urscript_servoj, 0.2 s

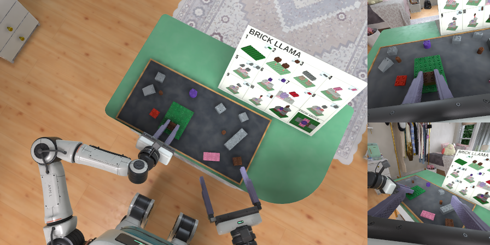R joints 49 46 -9 140 -112 81 34, 453 -130 985, 74 59 -33, 59 -80 -11, 128. L joints 99 39 -91 122 -131 81 81, 556 104 842, 77 -7 -63, -10 -99 -1, 30. Torso joints 136. Camera 418 -13 1877, 16 8 -98, 40 -92 -1
servoj([0.8561, 0.8057, -0.1572, 2.4521, -1.9469, 1.4129, 0.5853]) # right
rq_move(0) # right
servoj([1.7262, 0.6729, -1.5798, 2.1230, -2.2934, 1.4120, 1.4145]) # left
rq_move(195) # left
set_torso([0.136])

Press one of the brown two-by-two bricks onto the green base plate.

servoj([0.8555, 0.8048, -0.1595, 2.4494, -1.9485, 1.4117, 0.5834]) # right
servoj([1.7121, 0.6664, -1.5894, 2.1160, -2.3015, 1.4148, 1.4221]) # left
rq_move(215) # left
